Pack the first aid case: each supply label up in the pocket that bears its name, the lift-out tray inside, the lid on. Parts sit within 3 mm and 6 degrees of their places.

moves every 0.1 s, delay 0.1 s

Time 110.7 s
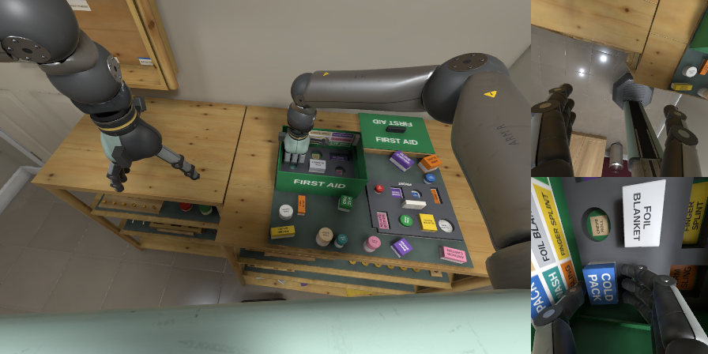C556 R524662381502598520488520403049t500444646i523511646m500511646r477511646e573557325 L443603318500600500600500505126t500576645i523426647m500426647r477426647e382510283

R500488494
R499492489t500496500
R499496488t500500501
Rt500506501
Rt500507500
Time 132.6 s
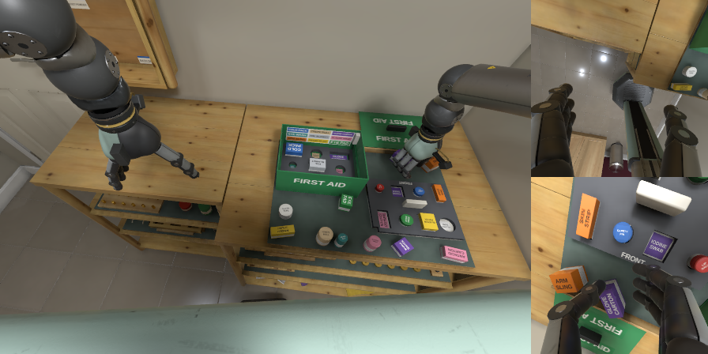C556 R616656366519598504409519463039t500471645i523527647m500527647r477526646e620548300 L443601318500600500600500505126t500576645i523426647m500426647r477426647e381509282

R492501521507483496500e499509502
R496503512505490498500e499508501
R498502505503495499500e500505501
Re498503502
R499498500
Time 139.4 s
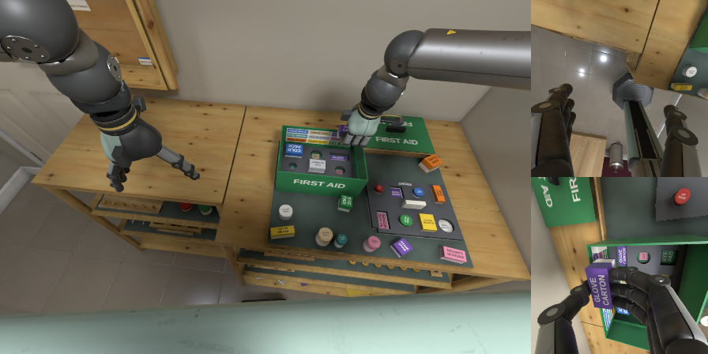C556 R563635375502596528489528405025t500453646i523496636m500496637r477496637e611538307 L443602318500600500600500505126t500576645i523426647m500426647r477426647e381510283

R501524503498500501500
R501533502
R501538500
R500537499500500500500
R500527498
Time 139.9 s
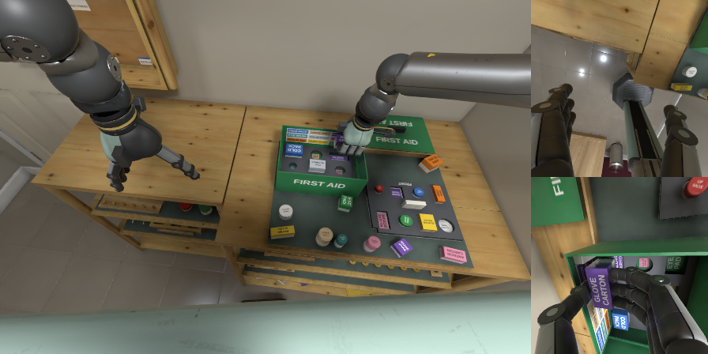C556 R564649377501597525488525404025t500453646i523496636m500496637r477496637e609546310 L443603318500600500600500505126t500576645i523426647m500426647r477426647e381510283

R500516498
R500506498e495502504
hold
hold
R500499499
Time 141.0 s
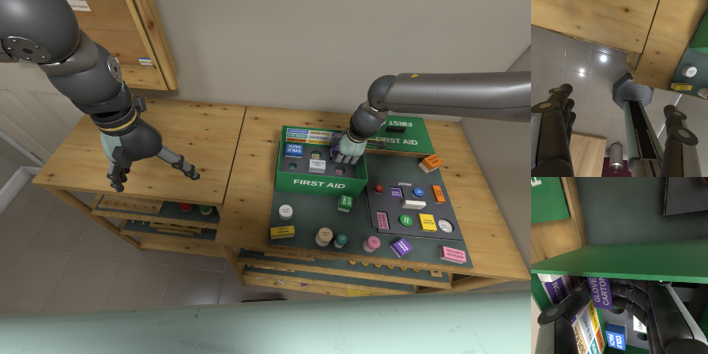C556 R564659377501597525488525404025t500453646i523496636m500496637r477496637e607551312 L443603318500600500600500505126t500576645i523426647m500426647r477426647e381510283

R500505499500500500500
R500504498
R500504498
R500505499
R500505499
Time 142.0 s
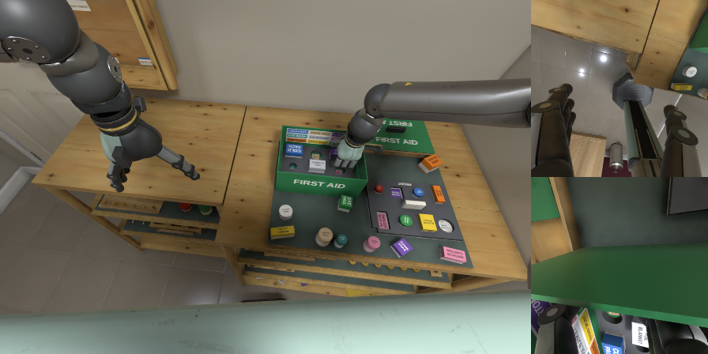C556 R564664377502597525488525404025t500453646i523496636m500496637r477496637e605553313 L443603318500600500600500505126t500576645i523426647m500426647r477426647e381510283

Rt500496500
Rt500495500i500505503m500505503r500505503
Ri500503502m500503502r500504502
Rt500501500r500502502
Rm500501501
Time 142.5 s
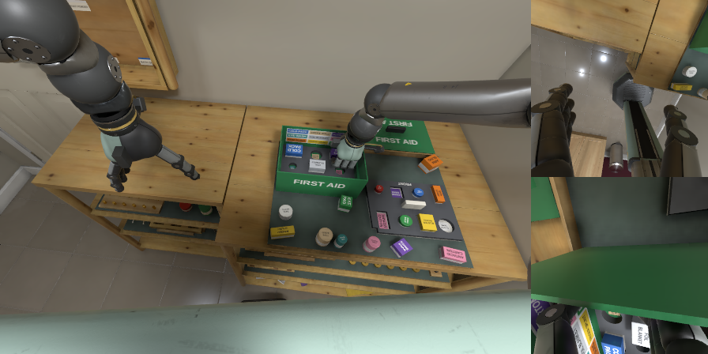C556 R564664377502597525488525404035t500449646i523501640m500501640r477501640e605553313 L443603318500600500600500505126t500576645i523426647m500426647r477426647e381510283

Rt500504500i500500501
Rt500502500m500500501r500500501
Rt500502500i500500501m500500501
Rt500502500i500501501m500501501r500501501
Rt500501500i500501501m500501501r500501501
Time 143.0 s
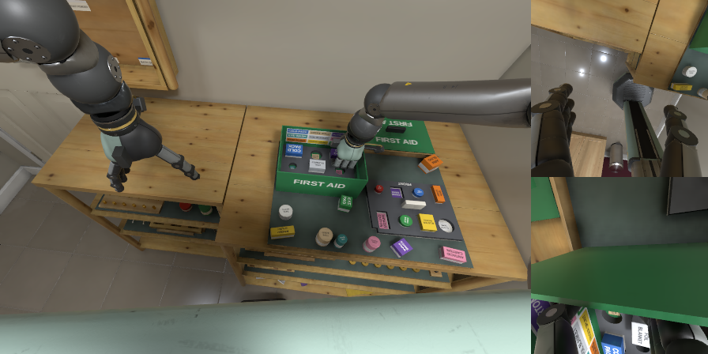C556 R564664377502597525488525404033t500451646i523501641m500502642r477502642e605553313 L443603318500600500600500505126t500576645i523426647m500426647r477426647e381510283

Ri500501501m500501501r500501501
Ri500501501m500501501r500501501
R500495499i500501501m500501501
R500490498i500501501
R500487497
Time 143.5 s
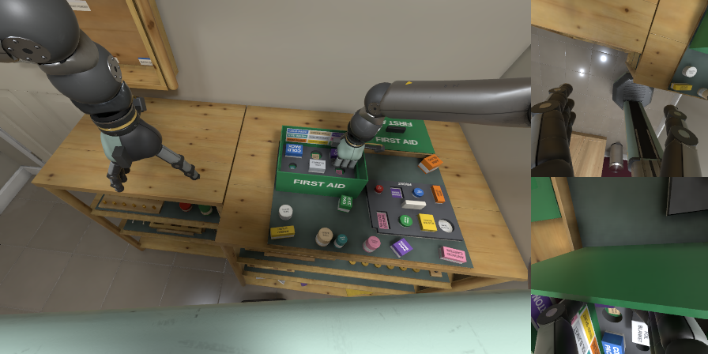C556 R564663377502597525488525404034t500451646i523503643m500503643r477504644e605553312 L443603318500600500600500505126t500576645i523426647m500426647r477426647e381510283

R500489494
R499492489
R498495487
R498497491i500501501m500501501
Rt500501499r500501501
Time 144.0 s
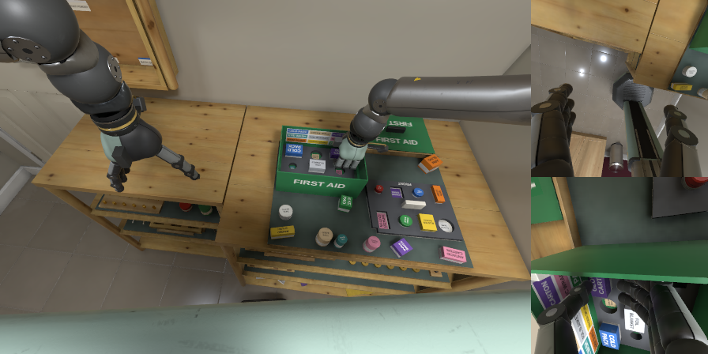C556 R563659373502597525488525404035t500451646i523504643m500503644r477504644e608551311 L443603318500600500600500505126t500576645i523426647m500426647r477426647e381510283

hold
hold
R499494496499496500500t500517499i500518502m500518502r500518502
R499486492497492500500t500517500i500522503m500524502r500524502
R497474485495485500500i500521502
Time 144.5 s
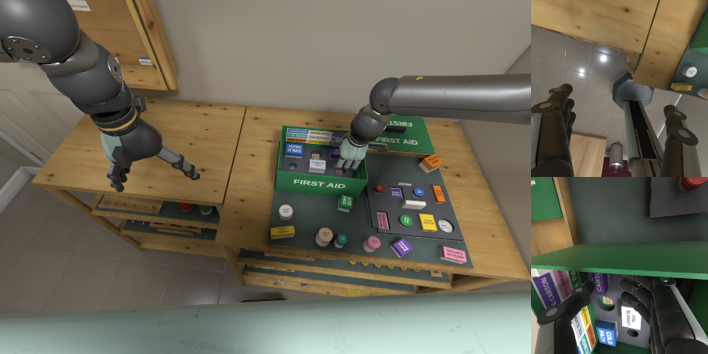C557 R563657371501597524492524403036t500459645i523513645m500513646r477513646e609550310 L443603318500600500600500505126t500576645i523426647m500426647r477426647e381510283

R494464480493477500500
R493461475491471499500e501473496
R492464472489468497500
R492474470489466496500
R491485470490465495500
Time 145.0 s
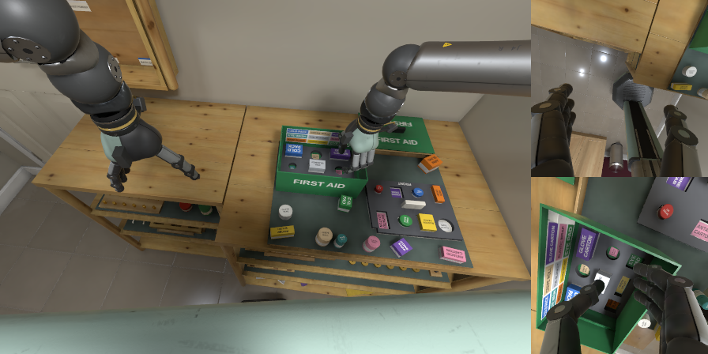C556 R560639359496600507540508409042t500469645i523529647m500528646r477528647e612538307 L443603318500600500600500505126t500576645i523426647m500426647r477426647e381510283

R491493470491466493500
R490497470491466492500
R491500470492467492500e475488513
R491499472494469492500
R493499478497475493500
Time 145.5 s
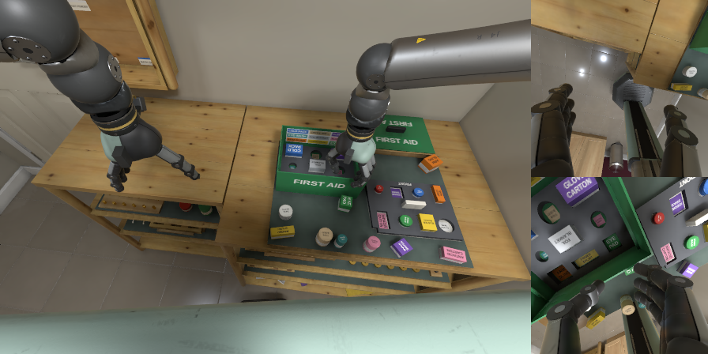C556 R555637343510599493587488452042t500469645i523529647m500528646r477529647e603530311 L443603318500600500600500505126t500576645i523426647m500426647r477426647e382509283

R495500484498482494500
R498504490499490497500
R500509495499496499500
R501519498
R500527499
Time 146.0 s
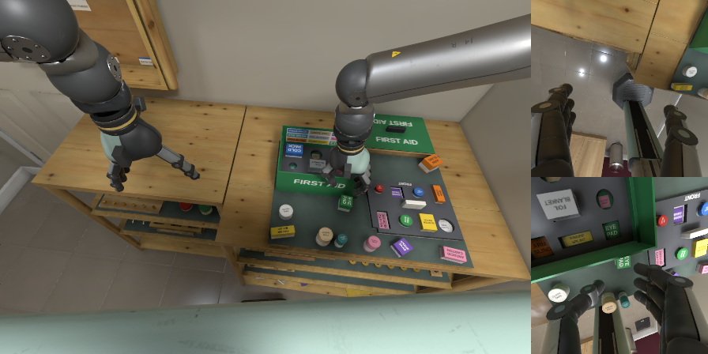C556 R554639337519598494595480474042t500469645i523529647m500528646r477528647e596529315 L443603318500600500600500505126t500576645i523426647m500426647r477426647e382510283

R500532499
R500531499
R501523498
R500513499
R500506499
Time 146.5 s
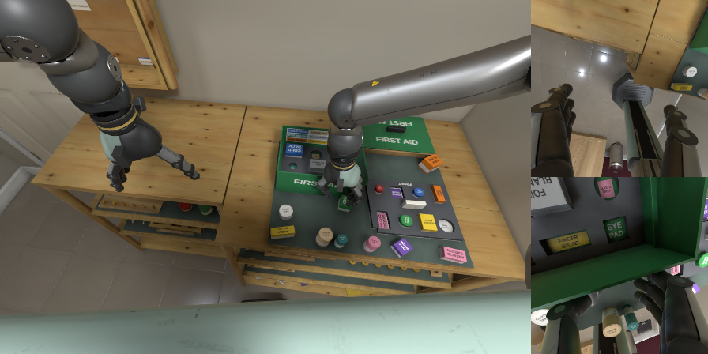C556 R554655337519598493595480474042t500469645i523529647m500528646r477528647e593539318 L443603318500600500600500505126t500576645i523426647m500426647r477426647e382510283

hold
hold
Rt500509500i500511500m500511500r500511500
Rt500523497i500520501m500520501r500520501
Rt500524496i500520501m500520501r500520501
Rt500523494i500519499m500519499r500519499
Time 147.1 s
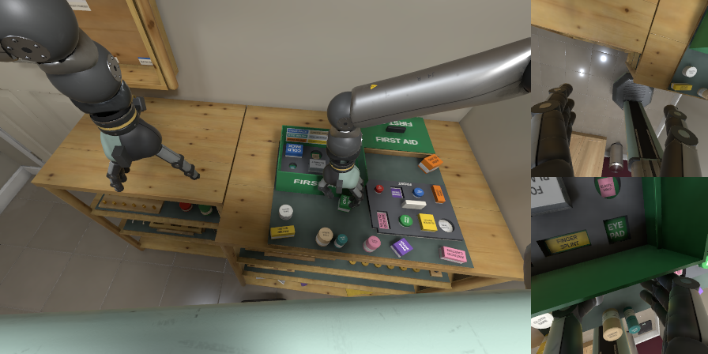C556 R554656337519598494595480474043t500481645i523542648m500542647r477542648e593540318 L443603318500600500600500505126t500576645i523426647m500426647r477426647e382510283

Rt500515496i500514499m500514499r500514499
hold
hold
hold
Rm500501500
hold
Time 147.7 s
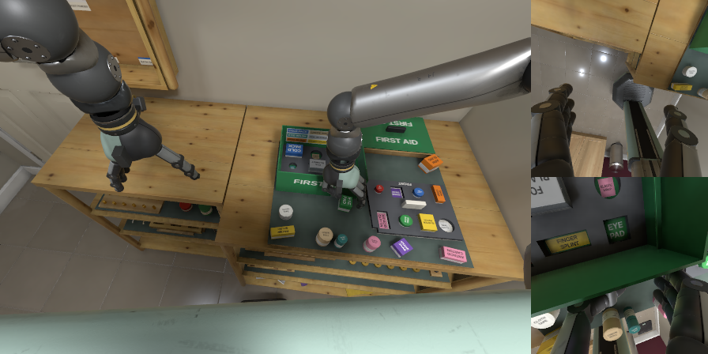C556 R554656337519598494595480474041t500500640i523559647m500559647r477559647e593540318 L443603318500600500600500505126t500576645i523426647m500426647r477426647e382510283

hold
R500502499501500500500
R500507498
R500513498501500501500e501516501
R500516499e501520501
R500513499e500515501
R500507499e499507501
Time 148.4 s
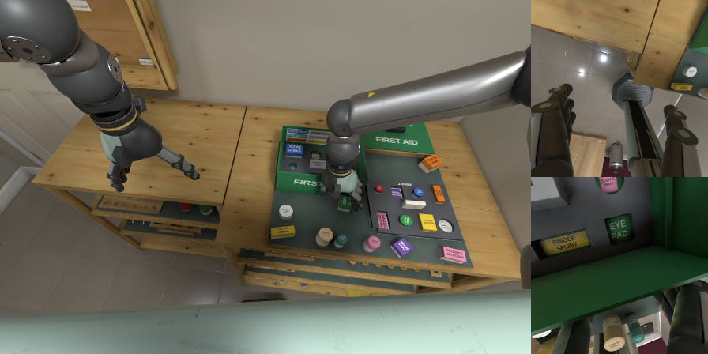C556 R554662337518598495595481474041t500500640i523559647m500559647r477559647e594546319 L443603318500600500600500505126t500576645i523426647m500426647r477426647e382510283

R501503499
R502502498
R502501498
hold
hold
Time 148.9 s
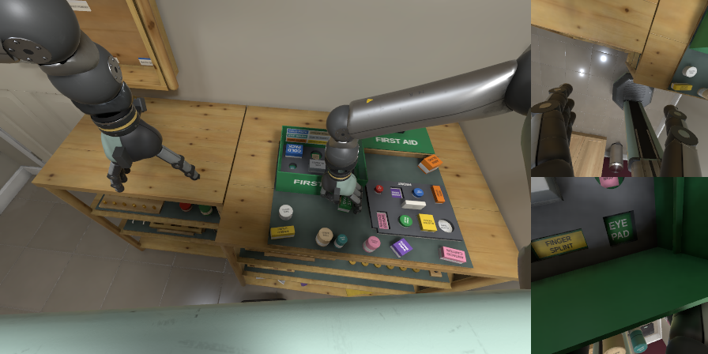C556 R554665337518598495595481474041t500500640i523559647m500559647r477559647e594548319 L443603318500600500600500505126t500576645i523426647m500426647r477426647e382510283

hold
Ri500494500m500494500r500494500
Ri500491501m500491501r500491501
Ri500491501m500491501r500491501
Ri500491501m500491501r500491501
Ri500491500m500491500r500491500
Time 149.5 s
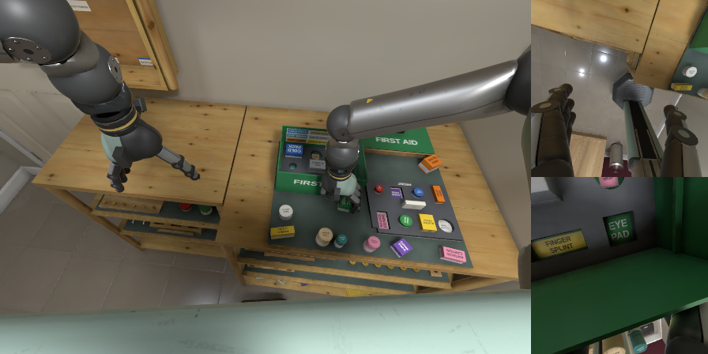C556 R554665337518598495595481474033t500500640i523551648m500551648r477550648e594548319 L443603318500600500600500505126t500576645i523426647m500426647r477426647e382510283

Ri500492500m500491500r500492500
Ri500491500m500491500r500493500
Rt500501500i500491500m500491500r500495499
Ri500491500m500491500r500496499
Rt500502500
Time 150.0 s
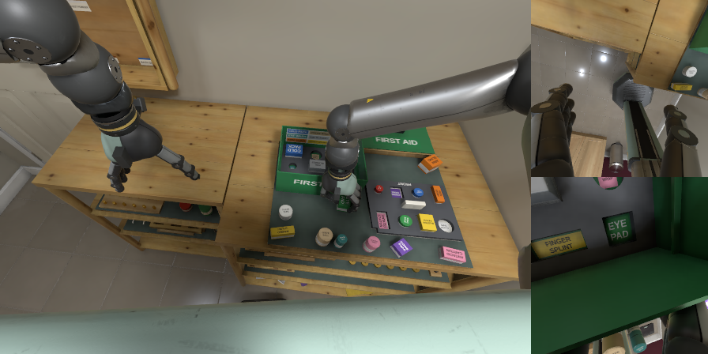C556 R554664337518598495595481474030t500498641i523544648m500545648r477539647e594548319 L443603318500600500600500505126t500576645i523426647m500426647r477426647e382510283

Rt500503500
Rt500504499
R500500499
R500495499
R500487499
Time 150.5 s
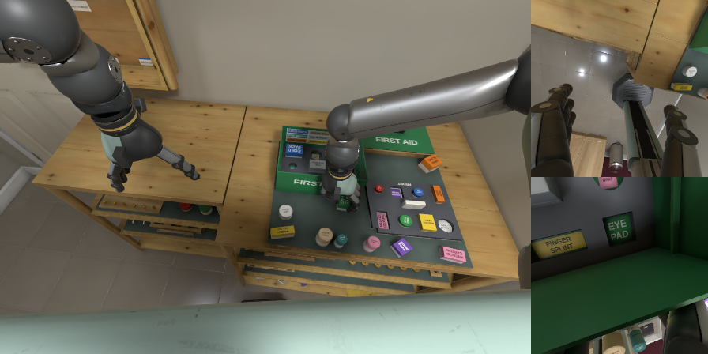C556 R554664337518598495595481474029t500498642i523544648m500545648r477538647e594547319 L443603318500600500600500505126t500576645i523426647m500426647r477426647e382510283

R500474499
R500462499
R500453499
R500449500500501499500e504468492
R501456502500504499500e498465493
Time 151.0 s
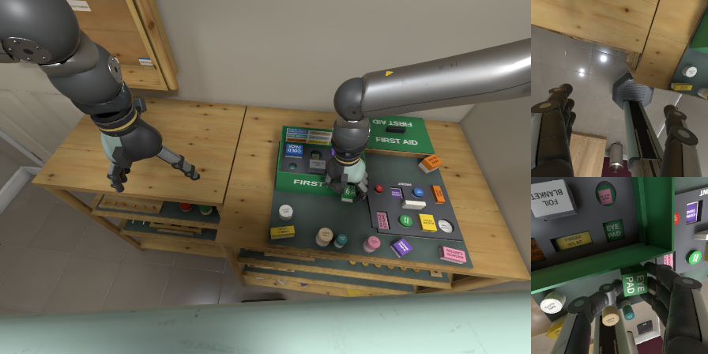C556 R554645337518598495595482474030t500497642i523543648m500544648r477538647e598538316 L443603318500600500600500505126t500576645i523426647m500426647r477426647e381510283

R502467505499509500500e497472494
R503479511499518500500e496487498
R504490516500526499500
R506496520500531499500
R507499521499534499500e491504506
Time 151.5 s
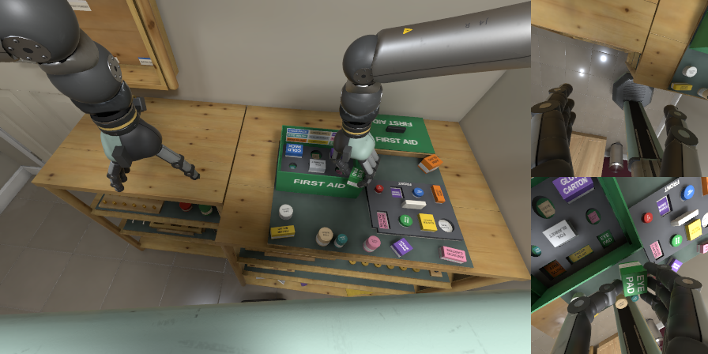C556 R555632343516598490581481445030t500497642i523543648m500544648r477538647e598527313 L443603319500600500600500505126t500576645i523426647m500426647r477426647e382510283

R507500522499536499500e489500506
R506499523500537499500e492504505
R507499522500537499500
R507499521500535499500
R507500519500532500500
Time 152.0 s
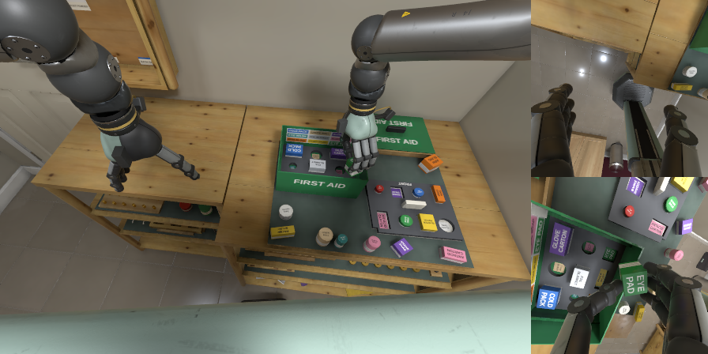C556 R559632355506598479526478406030t500497642i523543648m500544648r477538647e595529316 L443603318500600500600500505126t500576645i523426647m500426647r477426647e382510283

R505500516500528500500
R504501511500520500500
R502502506500511500500
R501502502500505500500
hold
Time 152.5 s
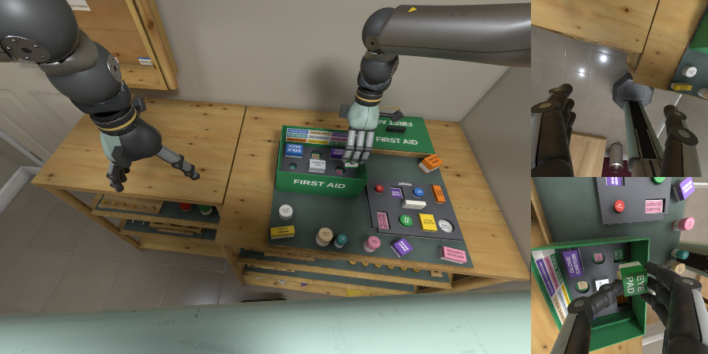C556 R561633363498597478489477403030t500497642i523543648m500544648r477538647e594535317 L443603318500600500600500505126t500576645i523426647m500426647r477426647e381510283

hold
hold
R501504496500502500500
R503512494500504500500
R503524494500504500500
R502534495499503501500
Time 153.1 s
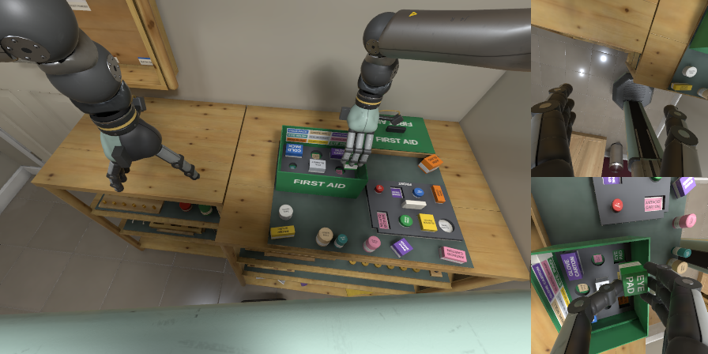C556 R561636362497597478485477404030t500497642i523543648m500544648r477538647e596537317 L443603318500600500600500505126t500576645i523426647m500426647r477426647e382510283

R501539496
R501537498
R500527499
R500516499
R500506498501500500500
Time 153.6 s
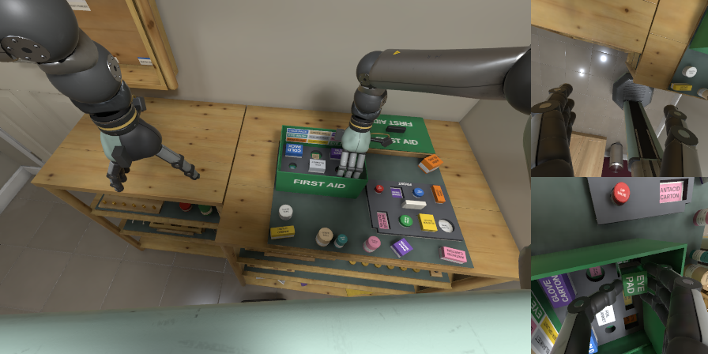C557 R562654360496597476483476404030t500497642i523543648m500544648r477538647e594548318 L443603318500600500600500505126t500576645i523426647m500426647r477426647e381509283

R500501498
hold
hold
hold
R500500499
R499501498
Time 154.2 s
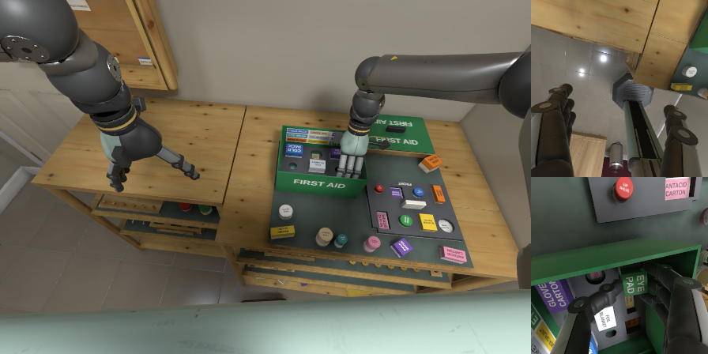C556 R562656361496597477483477404030t500497642i523543648m500544648r477538647e594549319 L443603318500600500600500505126t500576645i523426647m500426647r477426647e381510283

R499503498
R500504498
R500505498
R500505499
R500505499
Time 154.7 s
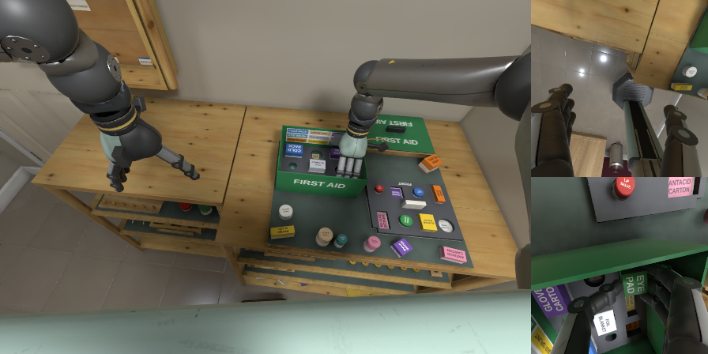C556 R562658360496597477483477404030t500497642i523543648m500544648r477538647e594550319 L443603318500600500600500505126t500576645i523426647m500426647r477426647e381510283

R500505499e494501504
R500504499
R500504499
R500505498
R500503498
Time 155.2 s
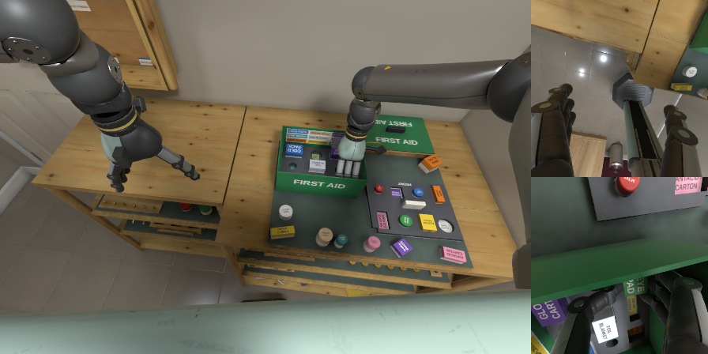C556 R562662360496597477483476404030t500497642i523543648m500544648r477538647e593552319 L443603318500600500600500505126t500576645i523426647m500426647r477426647e382510283

hold
hold
Rt500494503i500505500m500503500r500509500
Rt500489505i500508500m500504500
Rt500486505i500509499m500505500r500508500
Rt500494502i500508499m500502500
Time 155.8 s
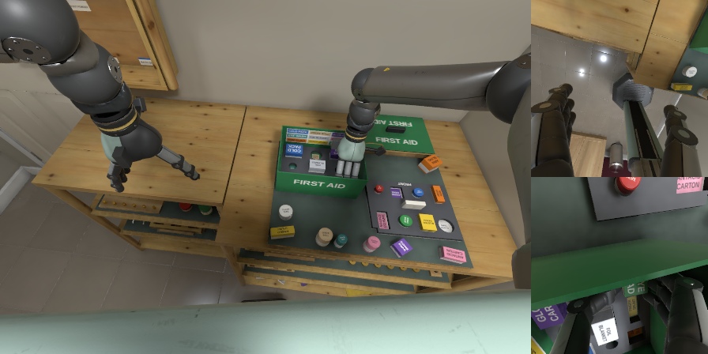C556 R562663360496597477483477404036t500493645i523546648m500546648r477544647e592552319 L443603318500600500600500505126t500576645i523426647m500426647r477426647e382510283

Rt500502499m500499500
R500499498t500507497i500505499m500498500
Rt500508497i500504500
Rt500504499i500502500m500498500
Rt500501500i500501500
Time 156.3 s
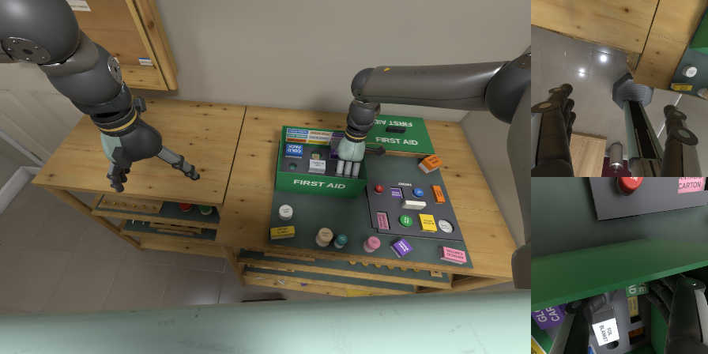C557 R561663360495597477483477404038t500493644i523548648m500548648r477547647e592552319 L443603318500600500600500505126t500576645i523426647m500426647r477426647e381510283

Rt500499500i500499500
Rt500499500
Ri500499500
hold
R500495499i500500499
R500491499i500501499
R500488501
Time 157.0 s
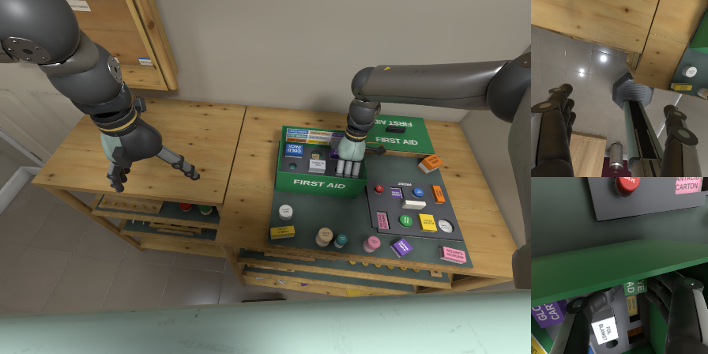C557 R562662360496597477483476404036t500493644i523545648m500546648r477547647e592552319 L443603318500600500600500505126t500576645i523426647m500426647r477426647e381510283

R501489503i500502500
R501492507t500499500
R501496510t500498501i500501500m500500499
R501498507m500501499
Ri500501499
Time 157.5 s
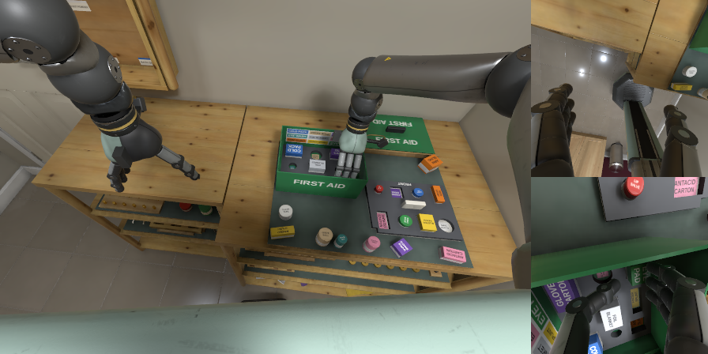C556 R562658364495597477483477404036t500492645i523547648m500546647r477547647e591550320 L443603318500600500600500505126t500576645i523426647m500426647r477426647e381510283

hold
Rt500499500
hold
hold
R500493499t500477500i500483500m500483500r500483500
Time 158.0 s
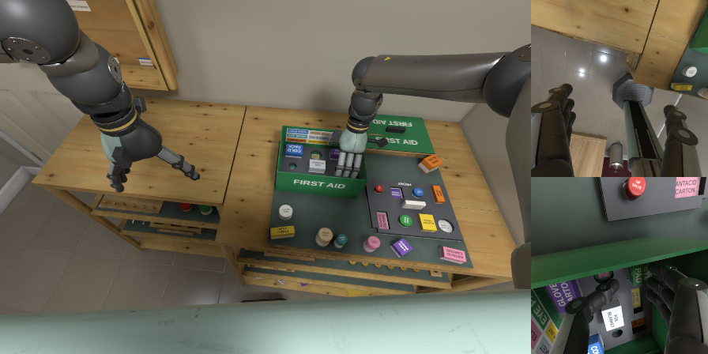C556 R562658364496597477483477404039t500491645i523548647m500547647r477547647e590550320 L443603318500600500600500505126t500576645i523426647m500426647r477426647e381510283

R500485499t500476500i500484500m500484500r500485500
R500473499
R499463497
R497459491501501500500r500498500
R494462482502502499500
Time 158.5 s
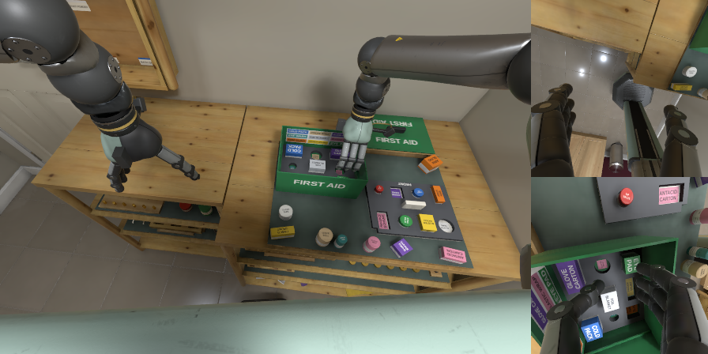C557 R562645364495597478483477404046t500468645i523532647m500532647r477533647e593544319 L443603318500600500600500505126t500576645i523426647m500426647r477426647e381510283

R489473468503503499500
R484484455505504499500t500499500
R481495445506506499500e529496480
R477504439507506499500
R476515436507506498500
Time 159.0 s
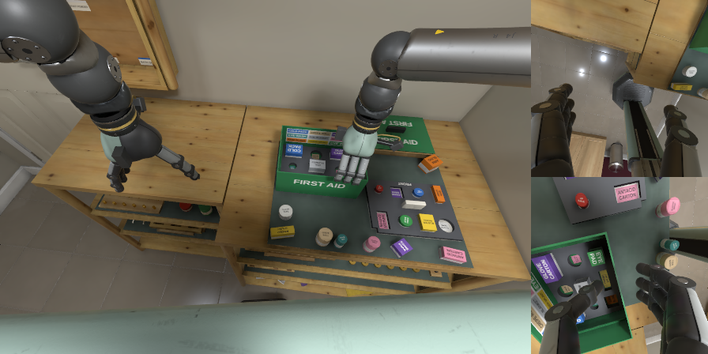C556 R554635342496599487474487404047t500467645i523532647m500532647r477532647e608536309 L443603318500600500600500505126t500576645i523426647m500426647r477426647e381510283

R476523437507506498500
R477530442506506499500
R481531451505505499500e486520513
R486524464504504499500e485516513
R492515478e488511509
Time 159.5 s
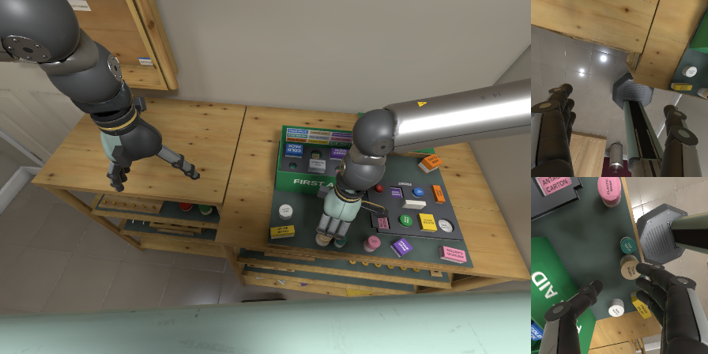C556 R543648314499600499465499406047t500467645i523532647m500532647r477532647e609544310 L443603319500600500600500505126t500576645i523426647m500426647r477426647e381510283

R497507489
R500501496500500500500
hold
hold
hold
hold
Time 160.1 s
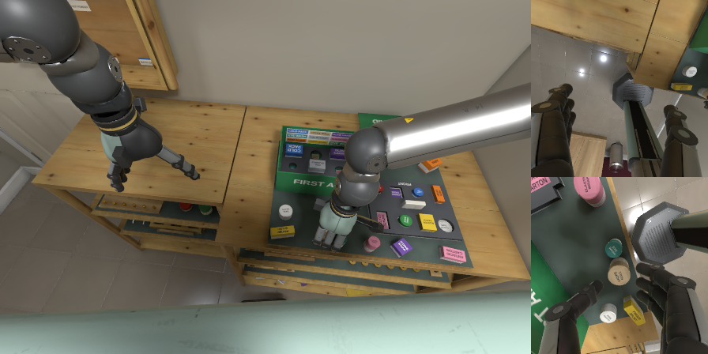C556 R541652308500600501463501407047t500467645i523532647m500532647r477532647e606548312 L443603319500600500600500505126t500576645i523426647m500426647r477426647e381510283

R500500499
hold
R501500499
hold
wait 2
R500503499
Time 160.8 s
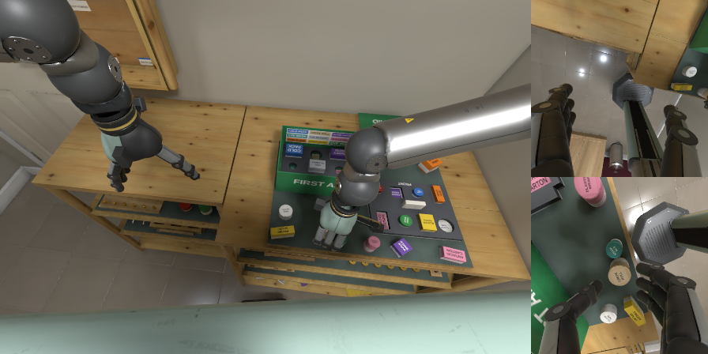C556 R541653308500600501463501407047t500467645i523532647m500532647r477532647e606548312 L443603319500600500600500505126t500576645i523426647m500426647r477426647e382510283

R500507499
R501512499500500501500
R501516499
R500514499
R500509499
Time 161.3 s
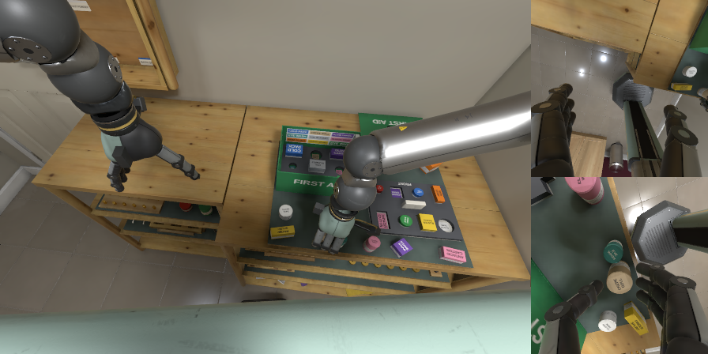C556 R541659308499600501463500407047t500467645i523532647m500532647r477532647e607552312 L443603319500600500600500505126t500576645i523426647m500426647r477426647e381510283

R500504499
hold
hold
Rt500502500i500498500m500498500r500498500
Rt500505500i500495500m500494500r500494500
Rt500505500i500495500
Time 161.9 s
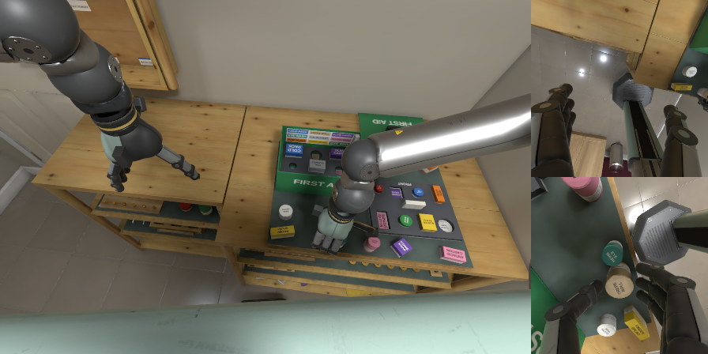C556 R541661308499600501463500407046t500467645i523531647m500531647r477531647e606553312 L443603319500600500600500505126t500576645i523426647m500426647r477426647e382510283

Rt500505500i500495500m500494500r500494500
Rt500506500i500495500m500495500r500495500
Rt500504499i500498499m500497499r500498499
Rt500510497i500496499m500494498r500496499
Rt500517494i500493498m500490497r500493498
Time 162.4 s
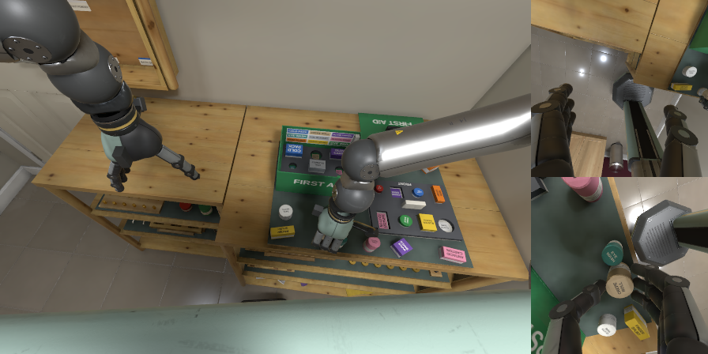C556 R541661308499600501463500407036t500473645i523525646m500526647r477523646e606553312 L443603319500600500600500505126t500576645i523426647m500426647r477426647e382510283

Rt500518494i500493498m500488497r500493498
R500494499t500517494i500493498m500483496r500493498
R500487499t500514496m500480495r500494499
R500475500500501500500t500512496r500495499
R501464504500503500500t500511497i500498500m500485496r500497499
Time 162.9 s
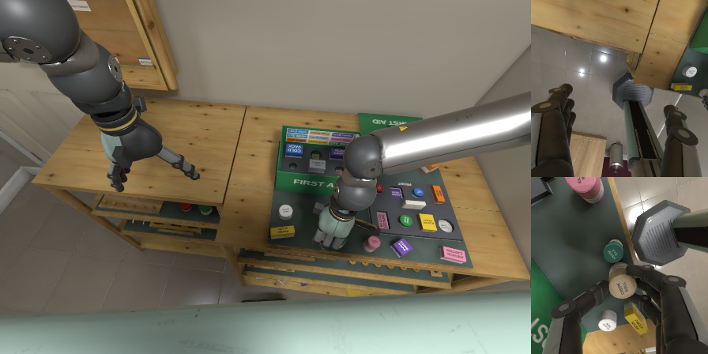C556 R541657308499600501463500407034t500478644i523518644m500529648r477517645e607552312 L443603319500600500600500505126t500576645i523426647m500426647r477426647e382510283

R501455514500508500500t500509498i500500501m500486497r500499500e504469494
R501452526500513499500t500508498i500501501m500487497r500501500e504466494
R502458541500520499500t500506498i500502500m500488497e500467495
R503467553499527500500t500505499m500489498r500502501e493470498
R503478560500530500500t500503500i500502501m500490498r500503501e488482504
